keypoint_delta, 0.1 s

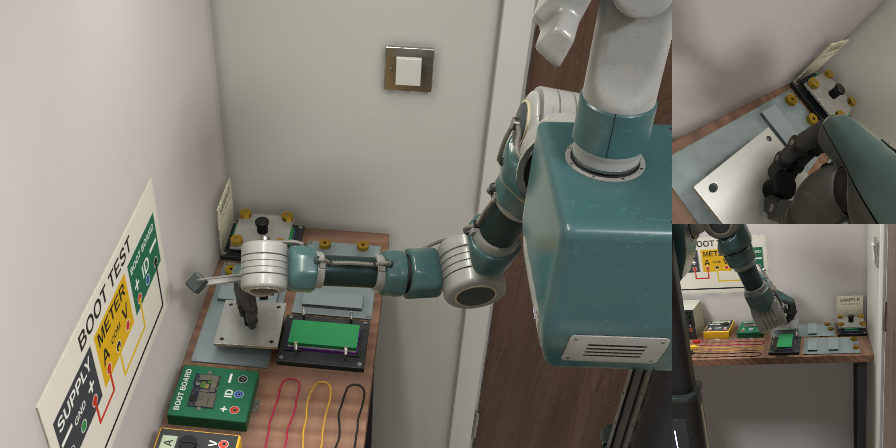R -149 1054 1088, -1 100 1, -25 -2 97, 16, tips 15 28 125, 24 58 126, 6 59 125, -10 41 59, -22 40 54. Base. Camera 1108, 0 62 79, 100 0 0

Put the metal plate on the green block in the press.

R544482498497499515504500486t501507498i499495498m500497499r500500500l500501499 B500500500
